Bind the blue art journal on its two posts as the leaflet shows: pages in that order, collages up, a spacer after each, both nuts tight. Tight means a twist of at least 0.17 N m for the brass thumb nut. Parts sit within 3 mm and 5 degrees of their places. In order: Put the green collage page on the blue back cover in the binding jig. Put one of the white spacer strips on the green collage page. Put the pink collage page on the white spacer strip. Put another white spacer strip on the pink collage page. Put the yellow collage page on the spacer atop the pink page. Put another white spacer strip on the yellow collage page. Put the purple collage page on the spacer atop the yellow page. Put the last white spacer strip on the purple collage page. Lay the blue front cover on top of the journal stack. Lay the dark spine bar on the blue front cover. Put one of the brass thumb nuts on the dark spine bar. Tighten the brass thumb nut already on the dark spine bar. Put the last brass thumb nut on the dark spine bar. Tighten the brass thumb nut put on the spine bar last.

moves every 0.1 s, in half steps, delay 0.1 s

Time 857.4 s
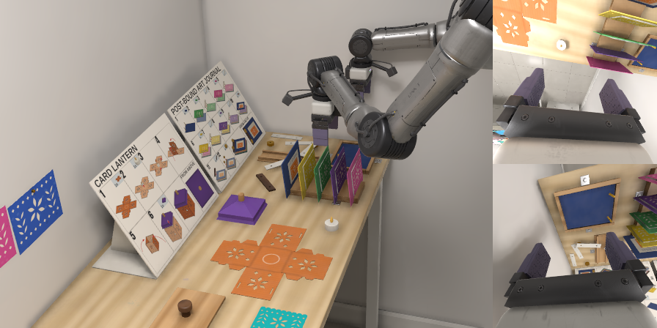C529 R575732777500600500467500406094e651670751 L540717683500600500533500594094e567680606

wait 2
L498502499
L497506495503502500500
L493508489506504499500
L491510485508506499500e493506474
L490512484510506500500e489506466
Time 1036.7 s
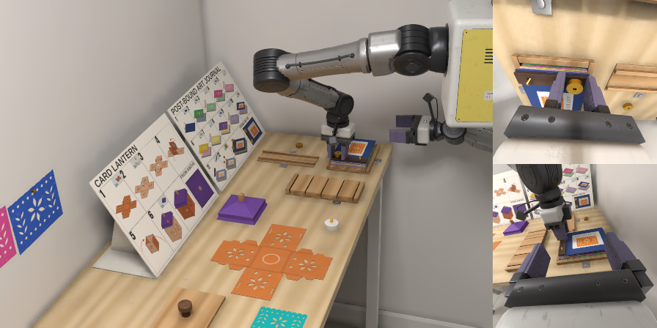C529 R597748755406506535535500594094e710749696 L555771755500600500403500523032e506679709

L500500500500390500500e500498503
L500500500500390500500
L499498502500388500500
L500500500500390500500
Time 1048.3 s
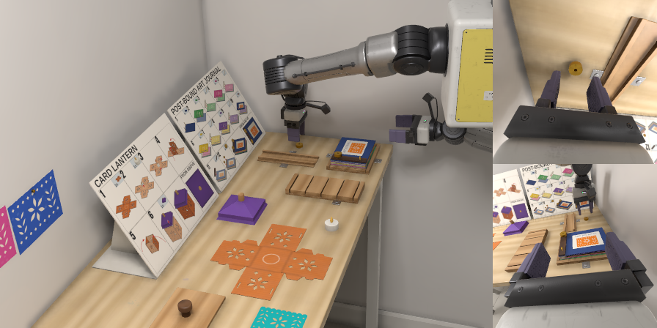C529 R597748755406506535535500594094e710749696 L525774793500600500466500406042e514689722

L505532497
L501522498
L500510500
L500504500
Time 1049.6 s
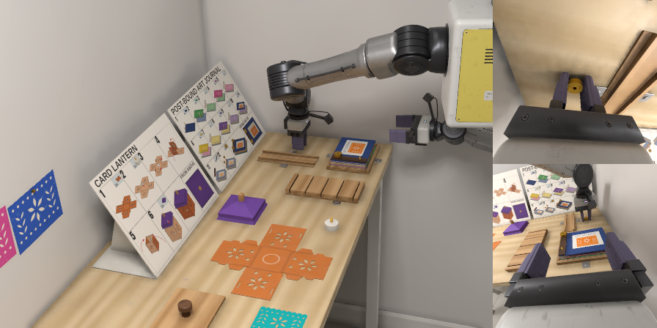C529 R597748755406506535535500594094e710749696 L526780792500600500466500406023e516692723

L500488500
L501466498500498500500
L515452484500492500500
L539456462500484500500
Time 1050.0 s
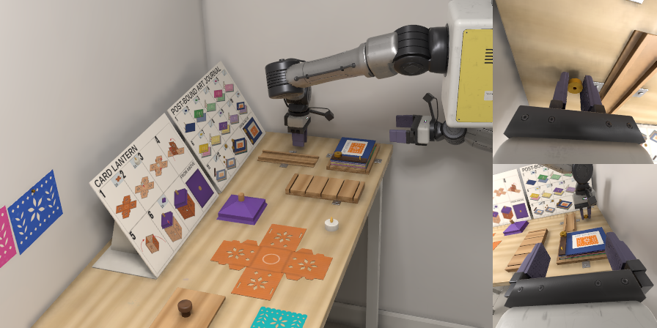C529 R597748755406506535535500594094e710749696 L528774791500600500469500405023e513688721

L559468442500476500500
L571478434498472499500
L574480431498470499500
L574480431498470499500
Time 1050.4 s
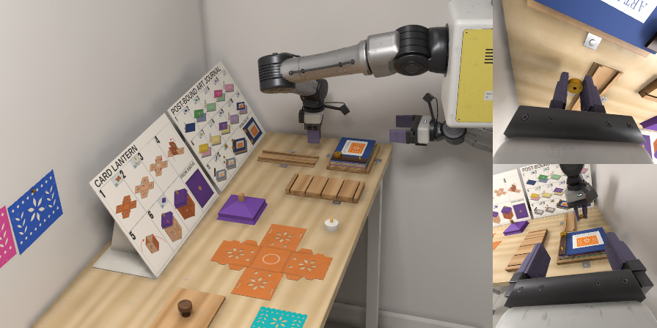C529 R597748755406506535535500594094e710749696 L542768778500600501488500401023e508682714

L575480429498470499500
L572482430498470499500
L574482431498472499500e495490493
L574482431500472500500e498494499
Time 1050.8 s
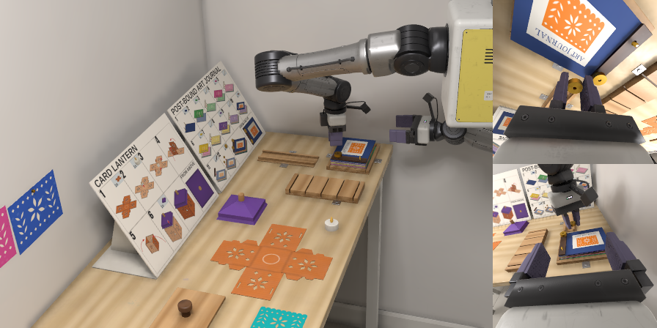C529 R597748755406506535535500594094e710749696 L558764762500600500510500401023e507679711

L567486439500474500500
L557496446498478499500
L541508461498486499500
L523516478
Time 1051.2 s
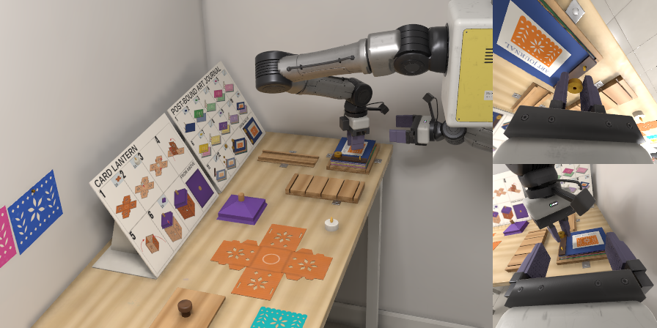C529 R597748755406506535535500594094e710749696 L570763751500600500526500403023e507682712

L512516489
hold
hold
hold
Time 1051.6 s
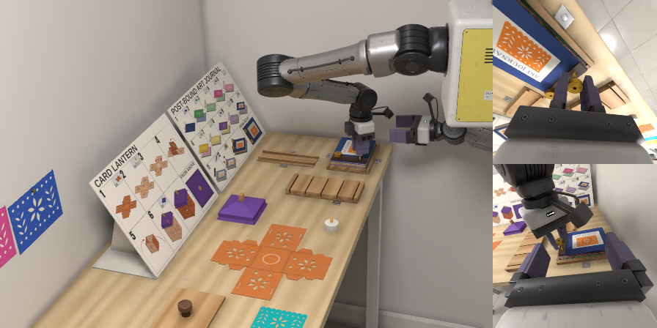C529 R597748755406506535535500594094e710749696 L572765749500600500526500404023e508683712

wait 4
L500510500
L500520500
L500516500
L500508500
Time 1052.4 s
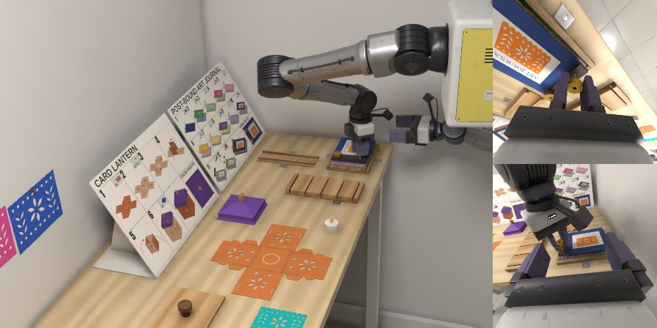C529 R597748755406506535535500594094e710749696 L572767749500600500526500404023e509685712

L500506500
L500506500
L503508500
L500508500
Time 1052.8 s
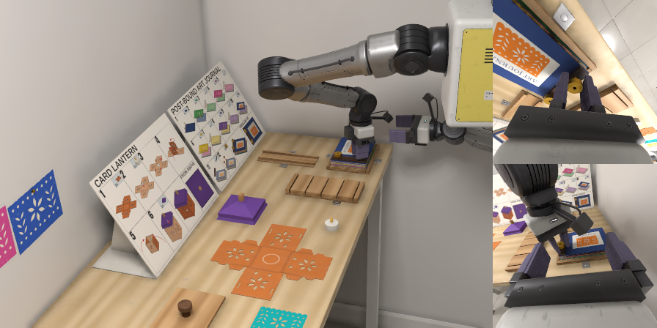C529 R597748755406506535535500594094e710749696 L572769749500600500526500404023e509686712

hold
hold
L500500500
hold
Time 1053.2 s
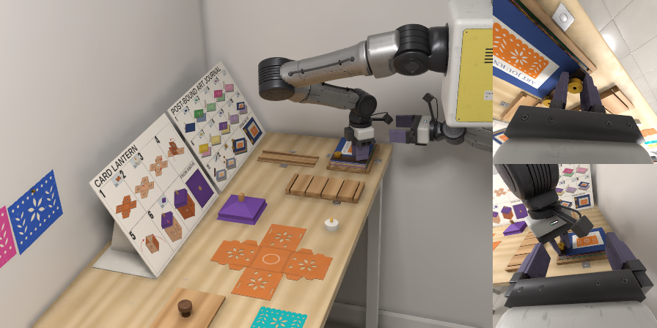C529 R597748755406506535535500594094e710749696 L572769749500600500526500404023e509686712

R503500500 L500500500500494500500
R518496494 L500500500500468500500
R533492488 L500500500500442500500
R541492484 L500500500500430500500
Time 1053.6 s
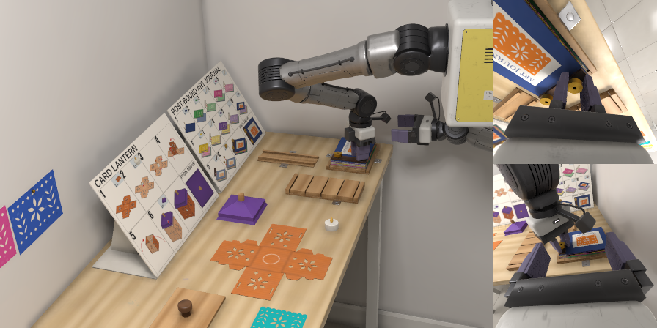C529 R601748753406506535535500594094e713749693 L572769749500600500548500412023e509686712

R540490486 L500500500500428500500
R540490486 L499500502500426500500
R541490487 L500500500500432500500
R536492488 L502502501500458500500
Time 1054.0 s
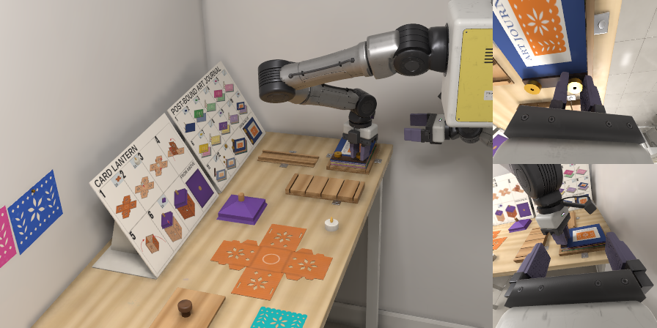C529 R610746750407507535535500594094e721750689 L572770749500600500586500449022e509687711

R528494491 L500506500500494500500
R515496494 L500504500500544500500
L500502500500586500500
L500502500500604500500
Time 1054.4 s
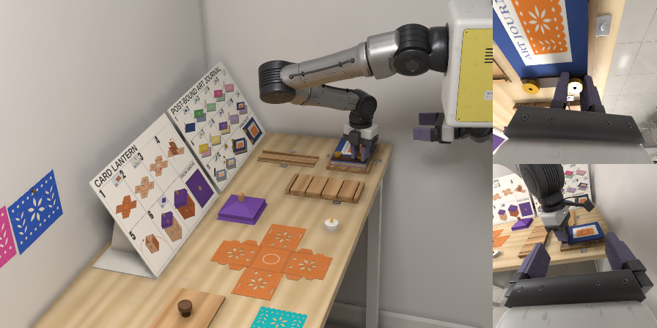C529 R614745749406506535535500594094e724750687 L572770749500600500570500428022e509688711

L500502500500608500500
L500502500500610500500
L500502500500610500500
L498502499500608500500
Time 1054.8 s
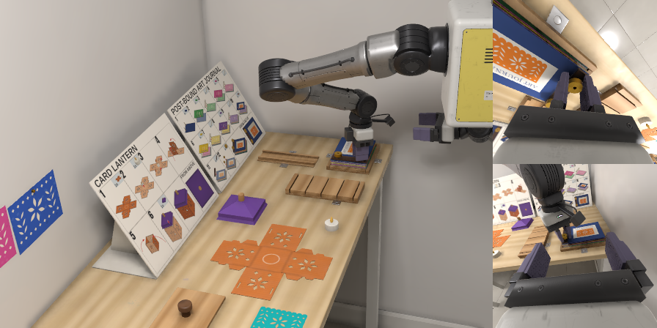C529 R614745749406506535535500594094e724750687 L572770749500600500496500400022e509687713

L498502499500608500500
L498502499500610500500
L498502499500610500500
L498502499500608500500
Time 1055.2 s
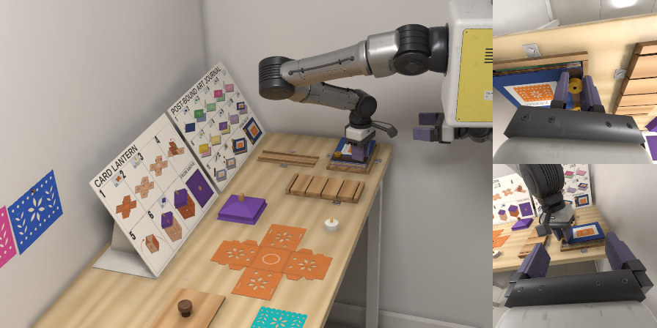C529 R614745749406506535535500594094e724750687 L572770749500600500425500434022e509685713

L498502499500608500500e500490510
Re505500507 L498502499500610500500
L498502499500610500500
L498502499500608500500
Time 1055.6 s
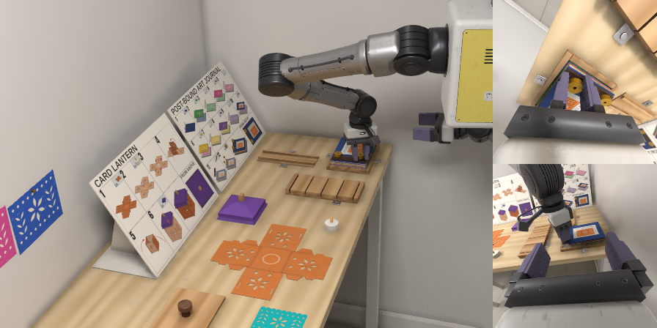C529 R614745749406506535535500594094e725750688 L572770749500600500400500509022e509684715

L498502499500608500500
L497502500500608500500
L497502500500600500500
L498502499500562500500
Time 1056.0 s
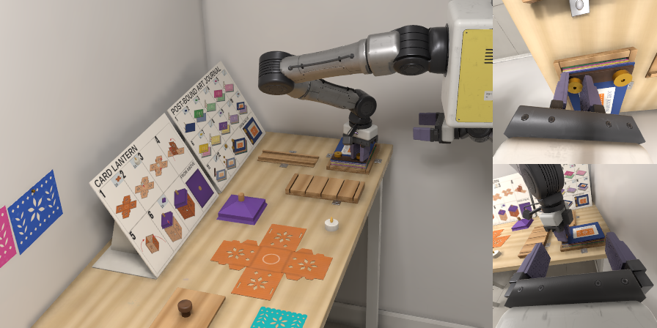C529 R614745749406506535535500594094e725750688 L571770749500600500437500578022e509683716

L500502500500522500500
hold
R500500500
L498502499500498500510
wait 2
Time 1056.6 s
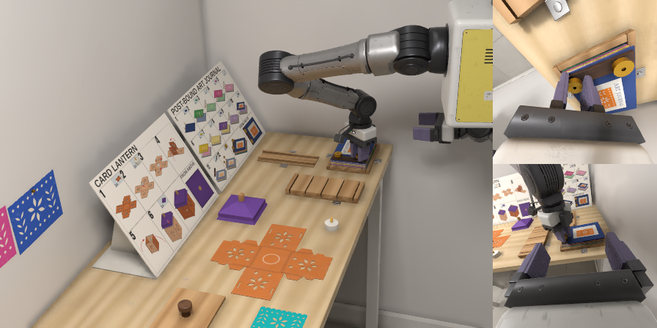C529 R614745749406506535535500594094e725750688 L571770749500600500445500583022e509683716

hold
hold
hold
L502500501500492500500
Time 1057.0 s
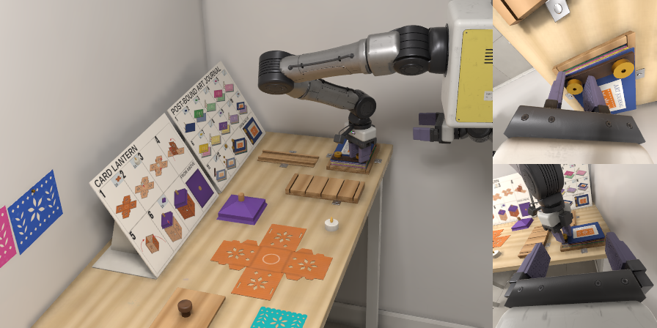C529 R614745749406506535535500594094e725750688 L571770749500600500445500583032e509683716

L502500501500454500500
L500500500500412500500
L500500500500392500500
L500500500500390500500
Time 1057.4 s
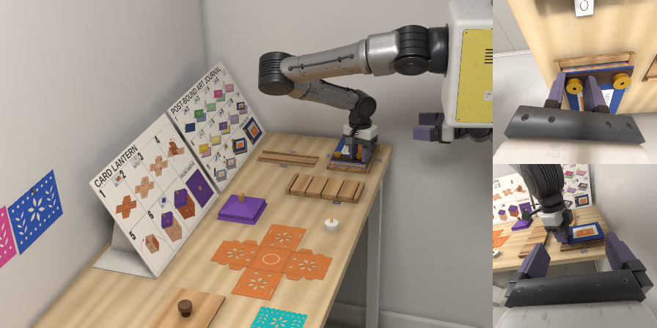C529 R614745749406506535535500594094e725750688 L571770749500600500409500542032e509684715

L500500500500390500500
L500500500500390500500
L500500500500390500500
L500500500500390500500
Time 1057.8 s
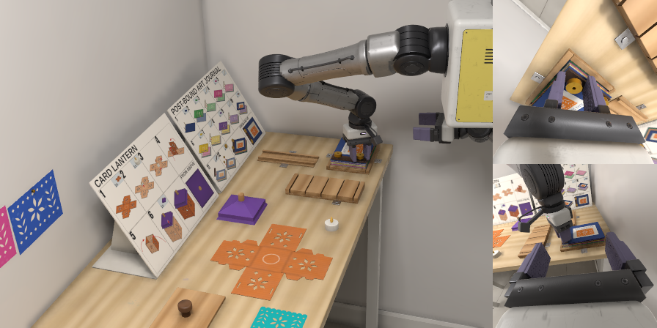C529 R614745749406506535535500594094e725750688 L571770749500600500408500461032e509685714

L500500500500388500500e500500500
L500500500500388500500
L500500503502390501500
L500500500500390500500
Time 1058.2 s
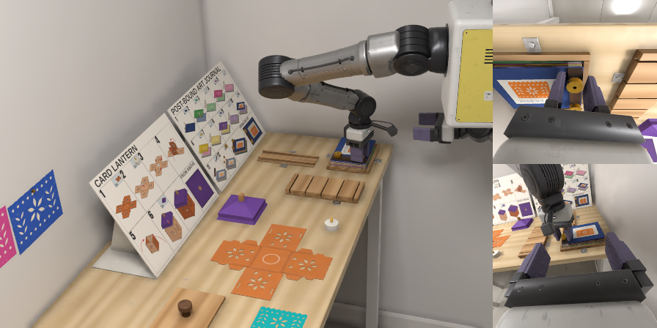C529 R614745749406506535535500594094e725750688 L571770749500600500468500405032e509686713

L501500498500390500500
L500500500500390500500
L500500500500390500500
L500500500500390500500
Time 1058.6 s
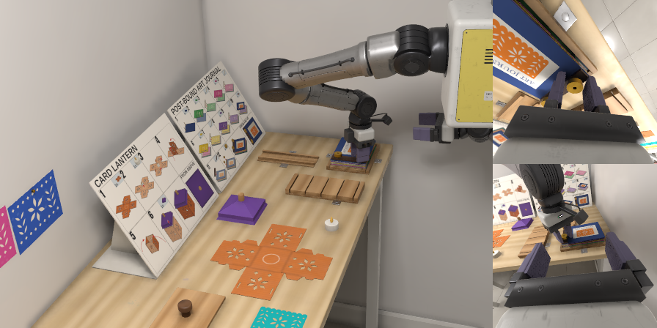C529 R614745749406506535535500594094e725750688 L571770749500600500549500413032e509687712

L500500500500390500500
L500500500500390500500
L500500500500388500500
L500500500501390498500
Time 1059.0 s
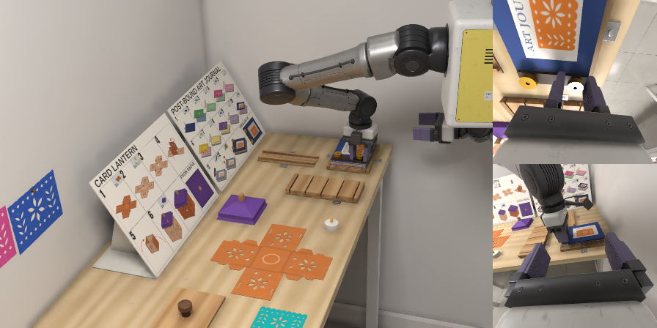C529 R614745749406506535535500594094e725750688 L571770749500600500598500478032e509689710

L500502500501390498500e501504496
L500502500500390500500
L502500501500390500500
L501500498500390500500
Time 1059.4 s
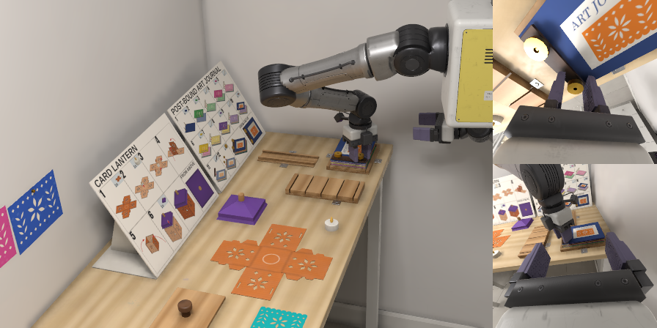C529 R614745749406506535535500594094e725750688 L572771749500600500582500557032e509690709

L500500500500390500500
L500500500500390500500
L500500500501388498500e499502494
L500500500501398498500
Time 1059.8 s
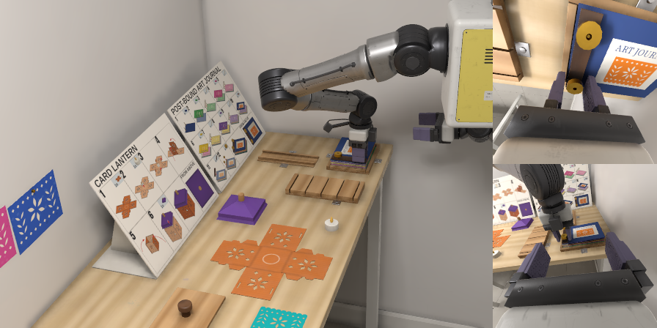C529 R614745749406506535535500594094e725750688 L572771749500600500512500599032e509692707

L500500500500436500500
hold
hold
L500500500500500500480
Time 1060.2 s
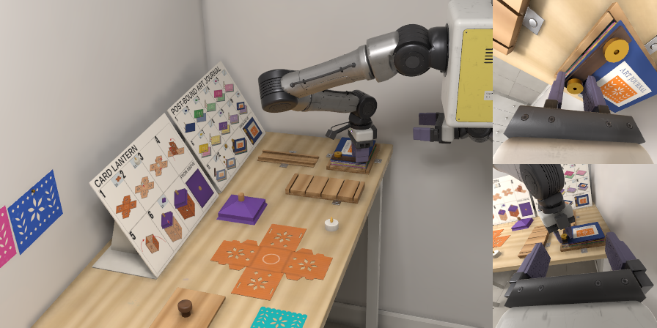C529 R614745749406506535535500594094e725750688 L572771749500600500483500599032e509692707

hold
hold
hold
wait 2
L500500500500508500500
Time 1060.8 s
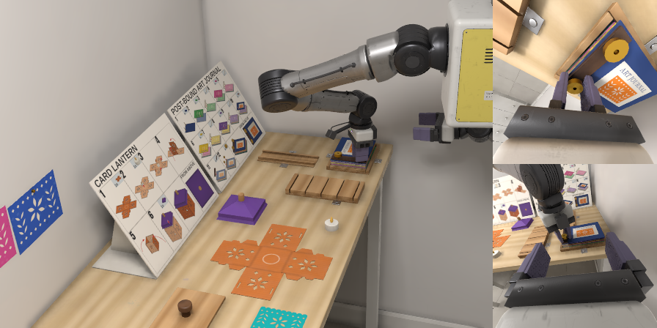C529 R614745749406506535535500594094e725750688 L572771749500600500483500599024e509692707

L500500500500548500500
L500500500500588500500
L500500500500606500500
L500500500500610500500
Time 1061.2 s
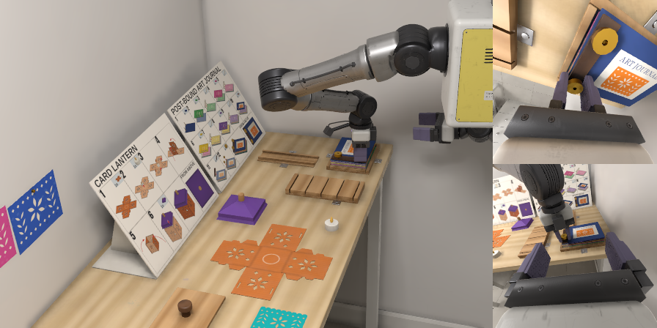C529 R614745749406506535535500594094e725750688 L572771749500600500528500596024e509691708

L500500500500610500500
L500500500500610500500
L500500500500610500500
L500500500500610500500
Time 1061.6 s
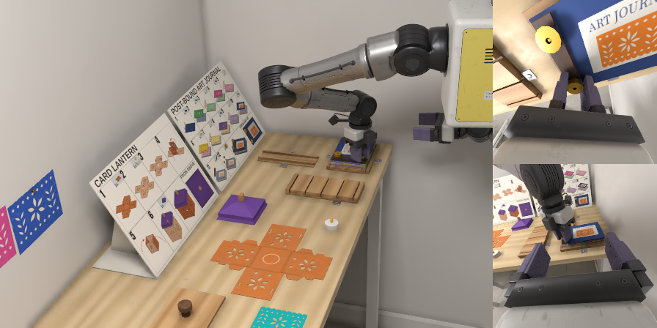C529 R614745749406506535535500594094e725750688 L572771749500600500590500544024e509690709

L500500500500610500500
L500500500500612500500
L500500500502612501500
L500500500502610501500
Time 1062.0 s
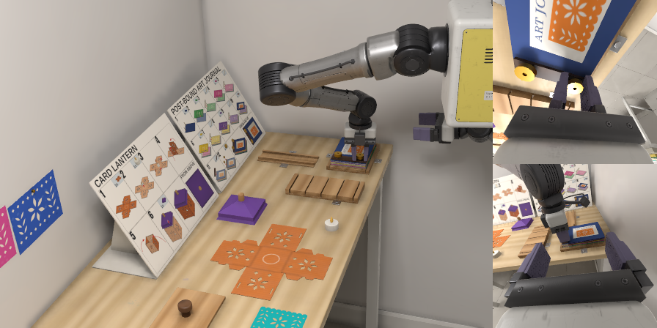C529 R614745749406506535535500594094e725750688 L572771749500600500593500462024e509688711

L500500500500610500500
L500500500500610500500e500488513
L500500500502612501500
L500500500502610501500
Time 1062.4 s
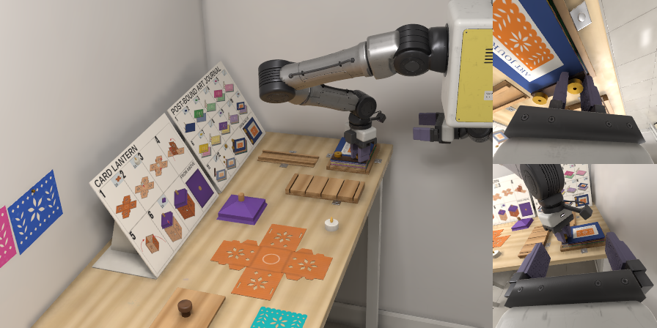C529 R614745749406506535535500594094e725750688 L572771749501600500534500406024e509686713

L500500500502610501500
L500500500502610501500
L499500502502612501500
L499500502500612500500
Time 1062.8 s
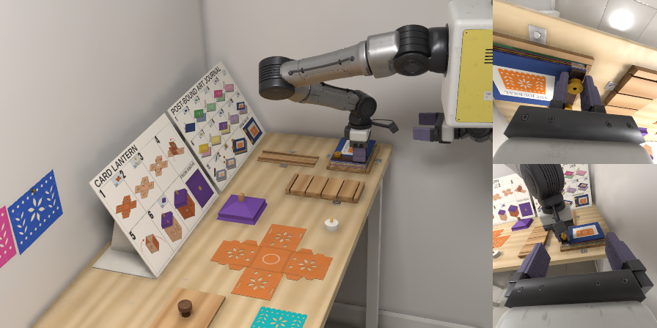C529 R614745749406506535535500594094e725750688 L572771749500600500453500412024e509685714

L500500500500610500500
L500500500500610500500
L500500500500610500500
L500500500500610500500
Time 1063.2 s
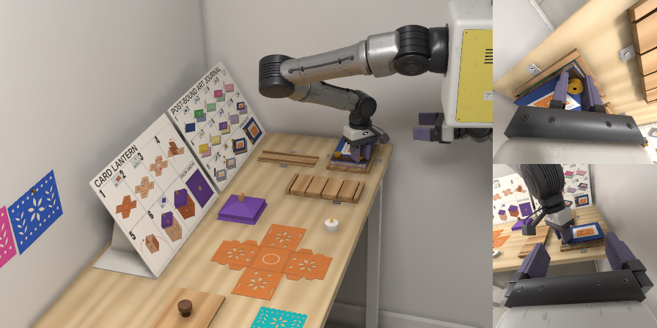C529 R614745749406506535535500594094e725750688 L572771749500600500403500475024e509685715

L500500500500612500500
L500500500500610500500
L500500500500610500500
L500500500500602500500
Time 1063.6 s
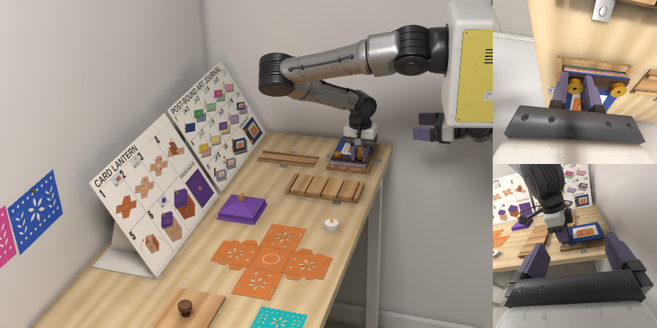C529 R614745749406506535535500594094e725750688 L572771749500600500417500556024e509684716

L500500500500564500500
L500500500500524500500
hold
hold
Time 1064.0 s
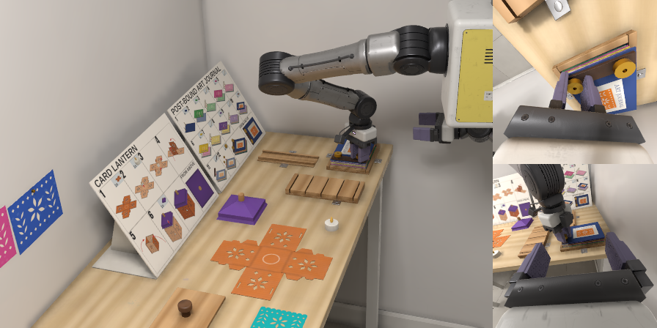C529 R614745749406506535535500594094e725750688 L572771749500600500445500583024e509683716

L500500500500498500510
L500500500500498500508
hold
hold
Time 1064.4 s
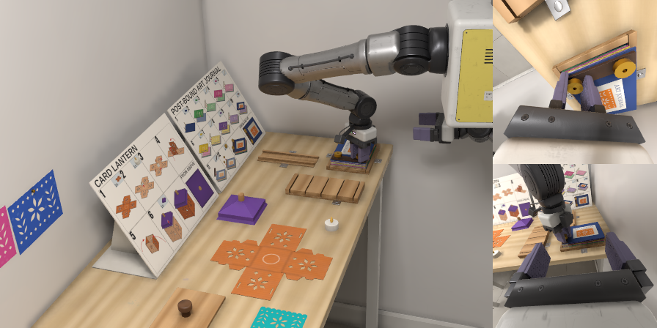C529 R614745749406506535535500594094e725750688 L572771749500600500444500583024e509683716

hold
hold
L500500500500494500500
L500500500500454500500
